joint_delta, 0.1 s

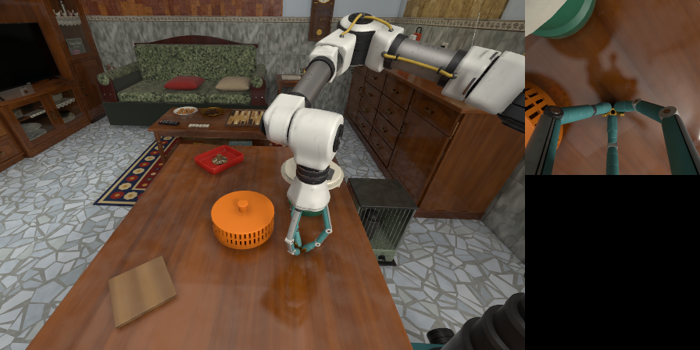R joints 115 43 -119 110 -84 70 130, 476 -131 12, 1 0 -100, -39 92 0, 8, tips 0 -9 199, 9 5 199, -11 6 200. Torso joints 257. Base. Camera 549 249 470, 4 -83 -56, -100 -5 0

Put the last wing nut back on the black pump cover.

R499500499500499500500492t500507498i491495497m510494497 B500500500
